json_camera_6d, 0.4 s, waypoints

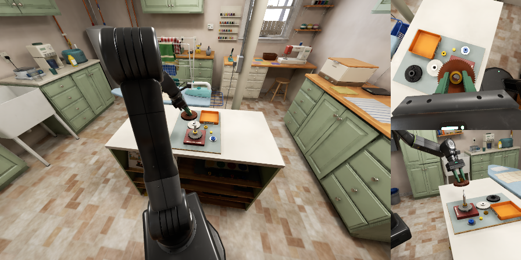R -37 -106 772, 48 56 68, 27 64 -72, 31. Camera 669, 0 -74 -67
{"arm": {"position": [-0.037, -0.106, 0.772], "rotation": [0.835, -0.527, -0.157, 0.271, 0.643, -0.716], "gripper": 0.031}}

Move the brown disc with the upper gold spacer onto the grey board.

{"arm": {"position": [-0.112, -0.069, 0.810], "rotation": [0.836, -0.527, -0.156, 0.271, 0.642, -0.717], "gripper": 0.000}}
